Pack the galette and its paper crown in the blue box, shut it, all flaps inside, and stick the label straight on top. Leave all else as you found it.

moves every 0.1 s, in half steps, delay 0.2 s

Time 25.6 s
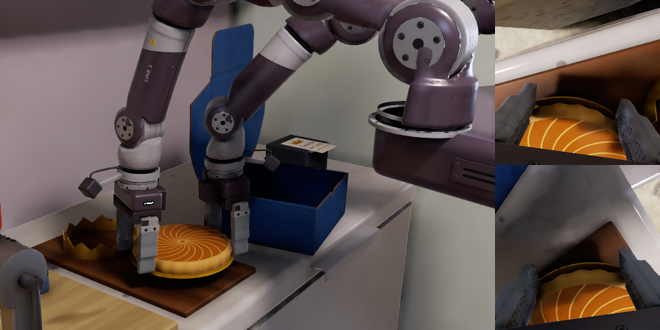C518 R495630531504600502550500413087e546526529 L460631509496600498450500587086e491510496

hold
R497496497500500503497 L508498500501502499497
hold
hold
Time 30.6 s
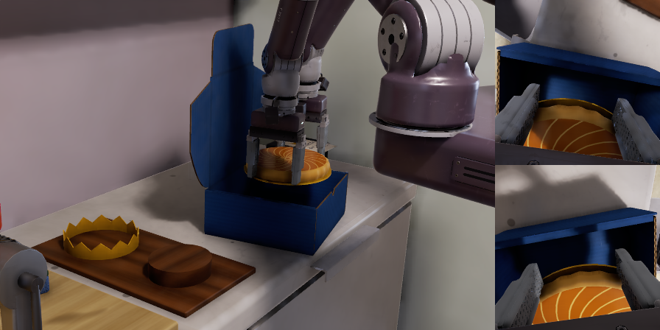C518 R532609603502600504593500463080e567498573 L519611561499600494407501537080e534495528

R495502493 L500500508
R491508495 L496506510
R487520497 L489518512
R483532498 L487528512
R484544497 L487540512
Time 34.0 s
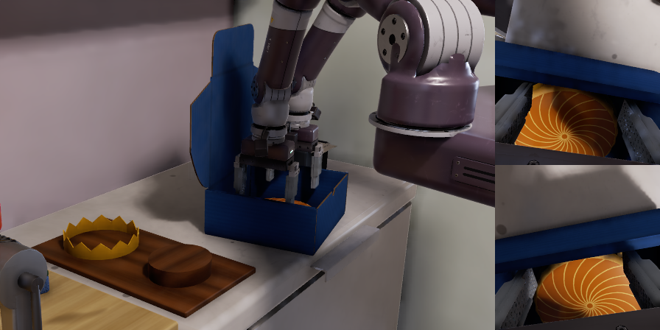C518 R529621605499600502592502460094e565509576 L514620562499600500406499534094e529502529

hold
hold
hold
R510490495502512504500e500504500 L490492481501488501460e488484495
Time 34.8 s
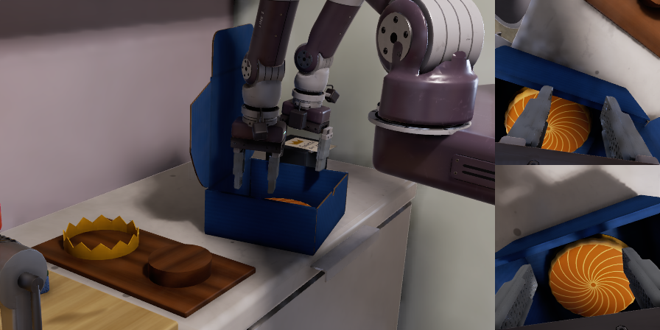C518 R533611603488599509580515442094e570496573 L508612550497600505401496513045e524490521

R515492492502522513500 L475496467503478500500
R515492498505522512500 L474496469503478503500
R520490496506524511500 L474494466503478503500
R527484484505536521500 L455496454507466504500
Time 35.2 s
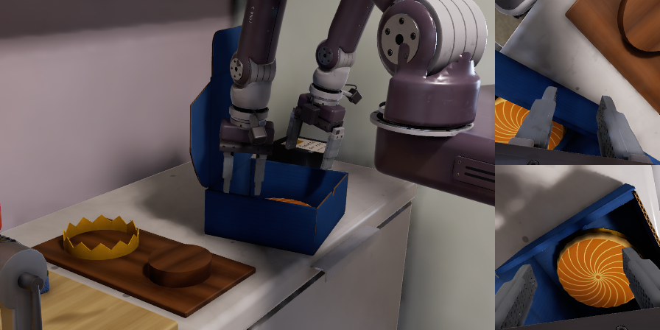C518 R537609601480597515566524429094e573491572 L502611542495600507400495496045e520488516

R537476477505552534500 L426498445512450505500
R544470475504560544500 L399506448512442505500
R547470477501562547500 L384512461513442506500
R544472480498558547500 L378518477512446508500
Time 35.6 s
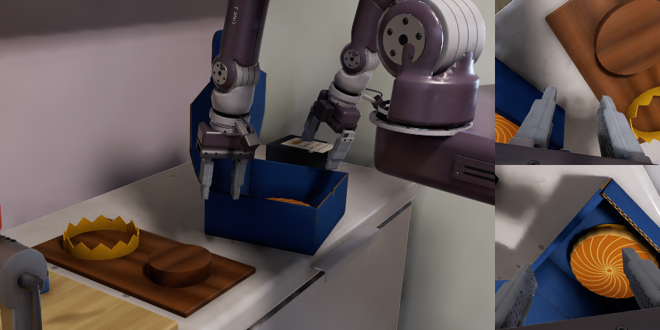C518 R544605598466590527531538413094e579486569 L488611533489599511407494464045e511488509

R546472482497556548500 L376520483512450508500
R544474483497552546500 L373522483512450508500
R539476484497544543500 L373520483515452508500
R529482488498532533500 L383518484515456508500
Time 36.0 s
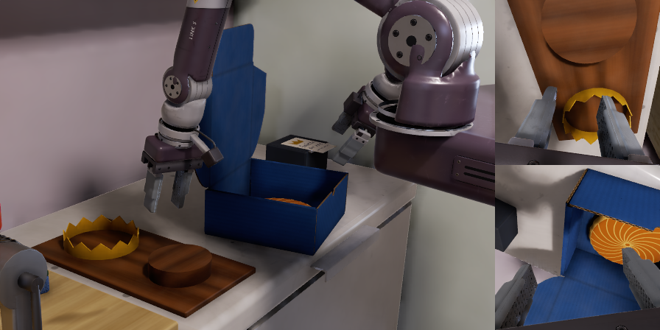C518 R553599594452577542481538409094e583485568 L462616529480597514427495431045e500497502

R521490492497520521500 L393514485512462508500
R512496495498510511500 L414512488509470508500
L436508494507478507500
L464504498504488504500
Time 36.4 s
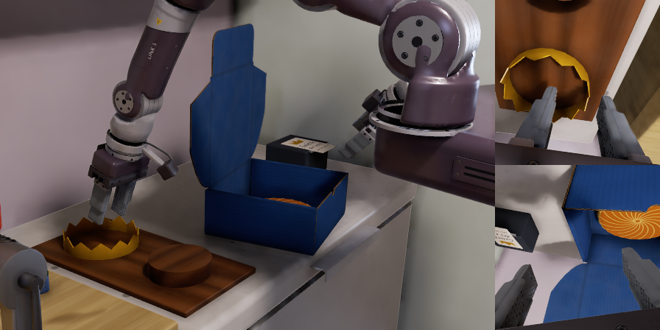C518 R558596592447569549460531414094e584488568 L442619527473595515447499415045e493506498

Re465506530
R503498500
hold
L503498500500500500495
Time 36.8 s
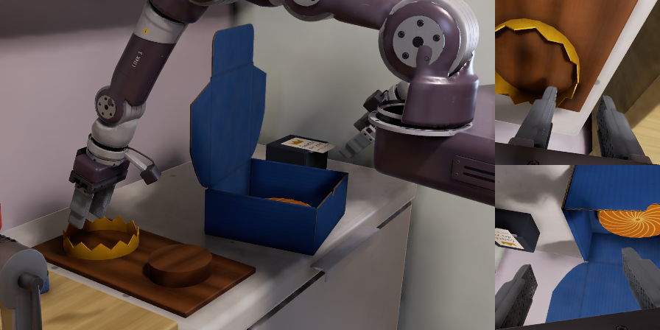C518 R558596592446569549460531414094e584488568 L436621526470594515454500411045e491511497

L500502500
L496508502
L495520503
L490532505
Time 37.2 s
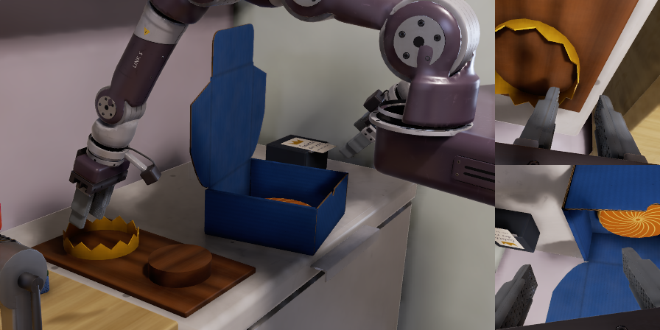C518 R558596592446569549460531414094e584488568 L435621526470594515454500411040e491511497

L486540506
L483546507
L483544507
L486540506
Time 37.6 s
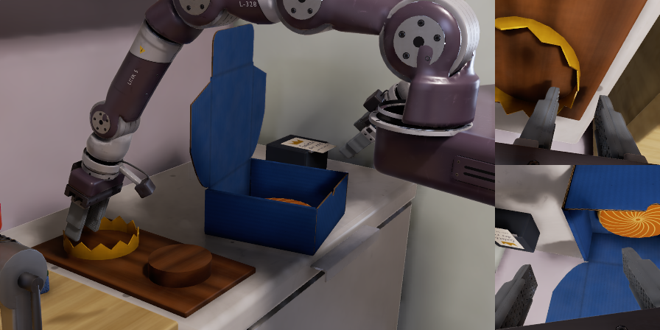C518 R558596592446569549460531414094e584488568 L432630528470594515454500411040e489522498

L490528505
L495518503
L499508501
hold
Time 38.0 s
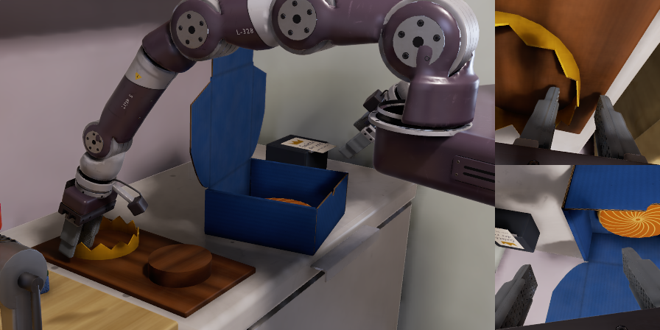C518 R558596592446569549460531414094e584488568 L429637529470594515454500411040e489530498

hold
L503496500501498501460
hold
hold
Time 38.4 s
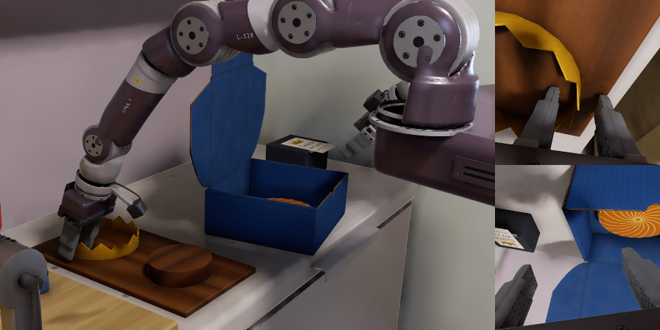C518 R558596592446569549460531414094e584488568 L429637529470594516454500411040e489532498

hold
hold
hold
L503492497
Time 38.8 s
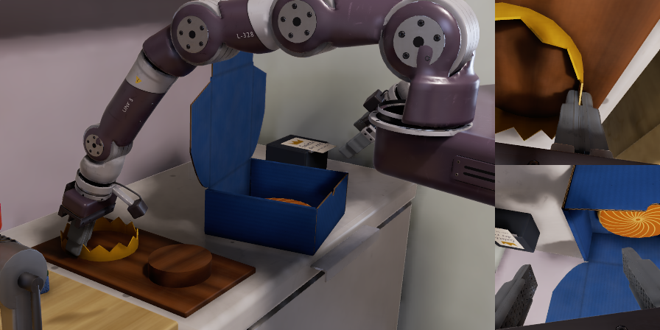C518 R558596592446569549460531414094e584488568 L429637529470594516455500411001e489532498

L503482497
L508470497
L515462495
L532458488
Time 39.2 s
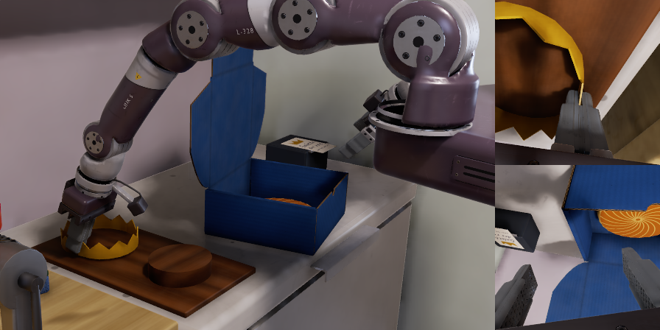C518 R558596592446569549460531414094e584488568 L430634529469594516455500411001e489528498

L550458480499502499500
L568466472
L579472468
L579478468500502500500
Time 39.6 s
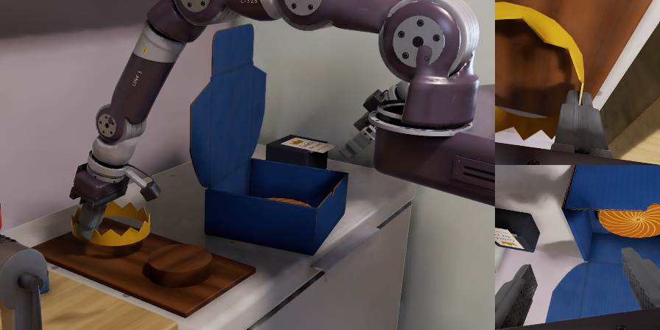C518 R558596592446569549460531414094e584488568 L437627526469594516454500411001e490518497

L572480473
L569482473
L578482470497502500500
L589480466499504499500
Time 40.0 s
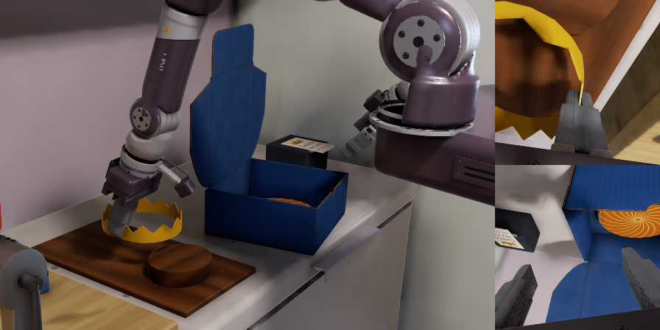C518 R558596592446569549460531414094e584488568 L454622519469594516453500412001e495503496

L593476473499506499500
L593472486499508499500
L591470503500514500500
L588472522501520499500
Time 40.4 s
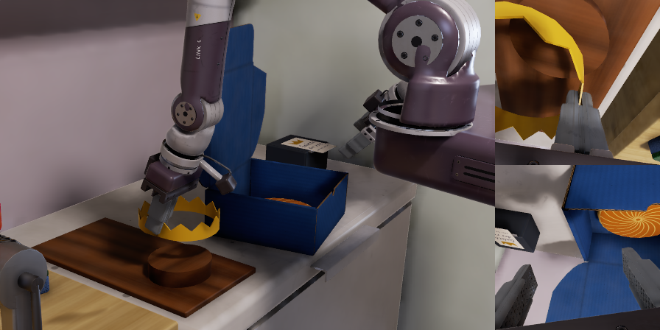C518 R558596592446569549460531414094e584488568 L472617514470594516450499414001e502494496

L579474544500524497500
L567476560500526497500
L555482576501526499500
L543488590501528499500
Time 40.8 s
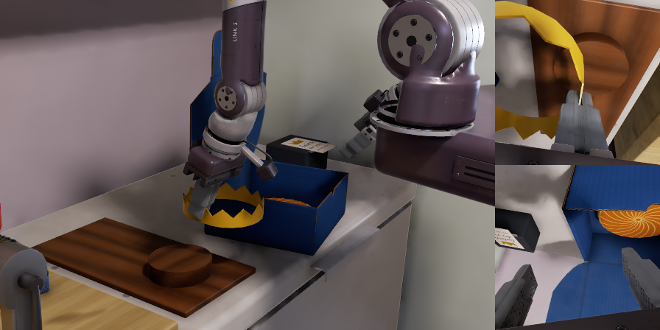C518 R558596592446569549460531414094e584488568 L488611521473594521437499422001e511488502

L534490597500528500500
L530494599500526500500
L530496599503524500500
L530496596503522500500
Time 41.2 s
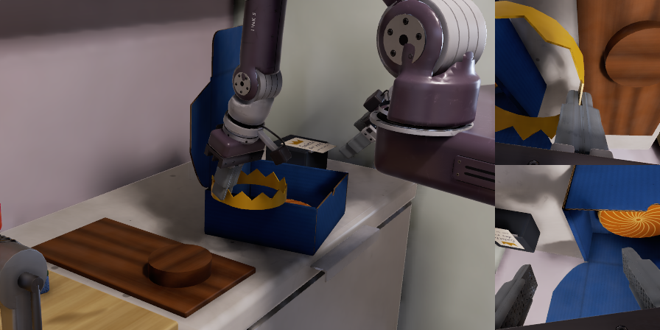C518 R558596592446569549460531414094e584488568 L495610540477594525424499436001e519488511

L530496593501520499500
L528500592501518499500
L527500591501518501500
L526502588501516501500
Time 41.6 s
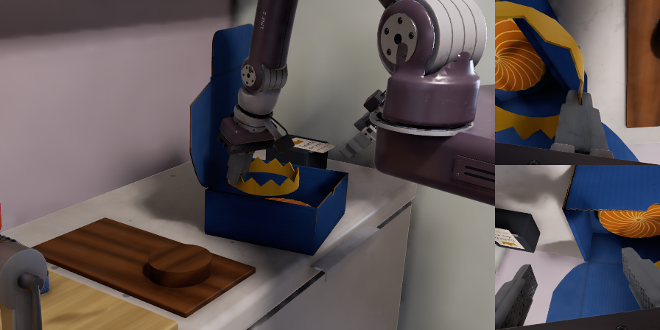C518 R558596592446569549460531414094e584488568 L501610559482594528415500447001e525491519

L526510579500514500500
L522520565500510500500
L517532542501506501500
L513544525501504501500
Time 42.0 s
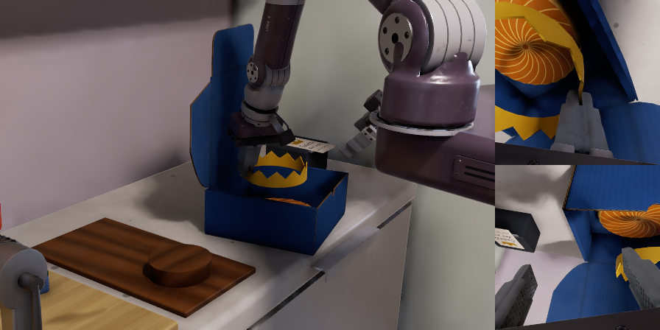C518 R558596592446569549460531414094e584488568 L505613575486594530410500456001e528497527

L506552511
L503556505
L501552501
L501548499
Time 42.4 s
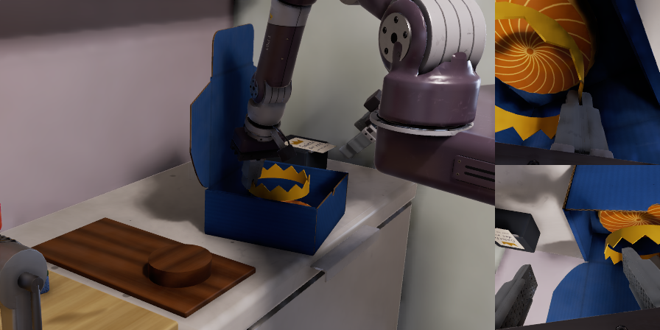C518 R558596592446569549460531414094e584488568 L507623578486594531409500458001e528507530

L501536499
L503526497
L503514497
L500508497
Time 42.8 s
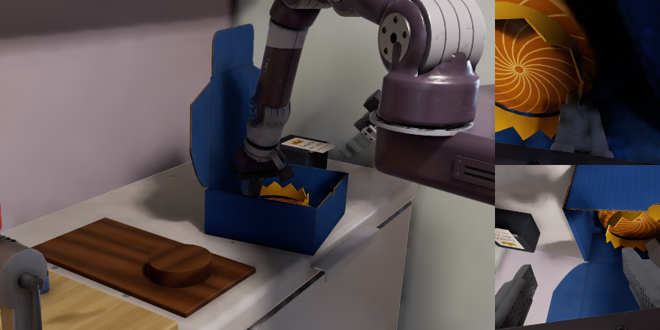C518 R558596592446569549460531414094e584488568 L507632579486594531409500458001e527515532

Le505514488
L501500499
Le508508488
Le508508488
